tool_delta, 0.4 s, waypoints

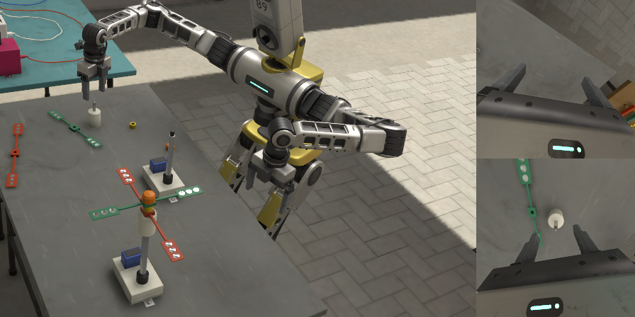R -326 1046 1692, 0 100 0, 51 0 86, 66. L 226 995 1193, 0 100 0, 73 0 -68, 110. Base. Camera 1177, 9 59 80, 99 -15 0

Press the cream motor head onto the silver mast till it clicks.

R499500585500500499500 L500500500 B500500500
